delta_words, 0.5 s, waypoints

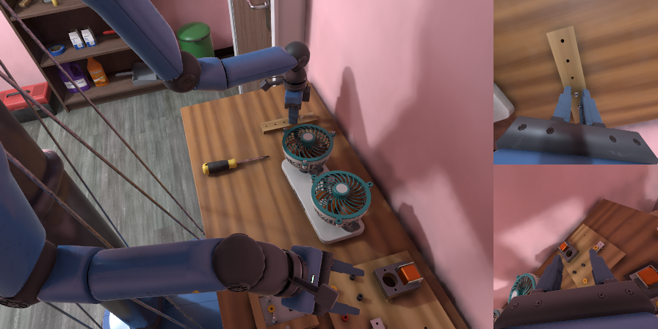R 129 582 198, 80 60 1, -26 36 -90, 51. L 91 736 806, 0 100 0, 20 0 98, 20. Base. Camera 768, -6 76 64, 100 8 0

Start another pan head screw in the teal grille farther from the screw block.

R right 0 L right 0 close 20 B500500500
